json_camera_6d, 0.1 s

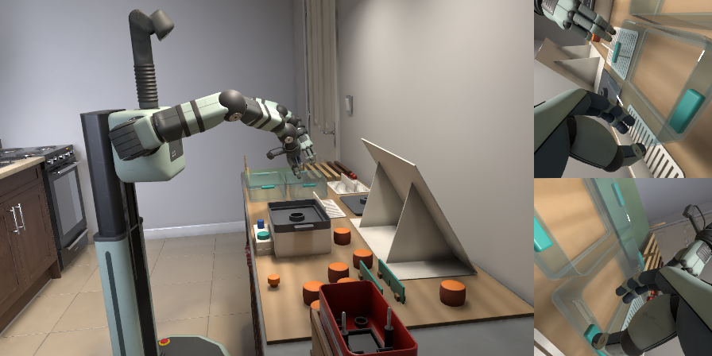R 117 -15 1537, 36 90 24, -4 -24 97, 51, tips 13 8 104, 20 71 105, 5 71 105, -9 34 55. L 191 -72 1735, 46 86 22, -3 -22 97, 22, tips 12 -22 104, 20 -56 105, 5 -56 105, -8 -34 56. Base. Camera 462, -6 -97 -23
{"right": {"position": [0.117, -0.015, 1.537], "rotation": [-0.931, 0.361, 0.049, -0.041, -0.238, 0.970], "gripper": 0.051, "thumb": [0.013, 0.008, 0.104], "index": [0.020, 0.071, 0.105], "middle": [0.005, 0.071, 0.105], "ring": [-0.009, 0.034, 0.055]}, "left": {"position": [0.191, -0.072, 1.735], "rotation": [-0.888, 0.454, 0.074, -0.034, -0.225, 0.974], "gripper": 0.022, "thumb": [0.012, -0.022, 0.104], "index": [0.020, -0.056, 0.105], "middle": [0.005, -0.056, 0.105], "ring": [-0.008, -0.034, 0.056]}, "base": [0.000, 0.000, 0.000]}

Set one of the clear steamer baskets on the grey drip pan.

{"right": {"position": [0.118, -0.007, 1.538], "rotation": [-0.931, 0.361, 0.049, -0.041, -0.238, 0.970], "gripper": 0.046, "thumb": [0.013, 0.012, 0.104], "index": [0.020, 0.068, 0.105], "middle": [0.005, 0.068, 0.105], "ring": [-0.009, 0.034, 0.055]}, "left": {"position": [0.193, -0.063, 1.739], "rotation": [-0.888, 0.453, 0.074, -0.034, -0.224, 0.974], "gripper": 0.022, "thumb": [0.012, -0.022, 0.104], "index": [0.020, -0.057, 0.105], "middle": [0.005, -0.057, 0.105], "ring": [-0.008, -0.034, 0.056]}, "base": [0.000, 0.000, 0.000]}
